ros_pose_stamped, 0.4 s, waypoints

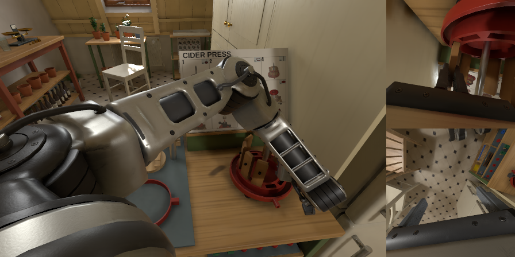R 369 -283 428, 0 0 -100, 0 100 0, 110. L 581 199 111, 67 57 -48, -65 76 0, 11. Base. Head 52 37. Camera 94 68 540, 50 63 -60, 78 -62 0
right_pose: {position: {x: 0.3689, y: -0.2829, z: 0.4284}, orientation: {x: 0.000, y: 1.000, z: 0.000, w: 0.000}}
right_gripper: {position: 0.1100}
left_pose: {position: {x: 0.5810, y: 0.1989, z: 0.1106}, orientation: {x: -0.296, y: 0.806, z: 0.176, w: 0.481}}
left_gripper: {position: 0.0111}
base: {forward: 0.0000, left: 0.0000, turn_left: 0.000}
head: {pan: 0.900, tilt: 0.640}

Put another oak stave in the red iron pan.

left_pose: {position: {x: 0.5806, y: 0.1984, z: 0.1011}, orientation: {x: -0.294, y: 0.807, z: 0.178, w: 0.479}}
left_gripper: {position: 0.0000}
base: {forward: -0.0002, left: -0.0001, turn_left: 0.000}
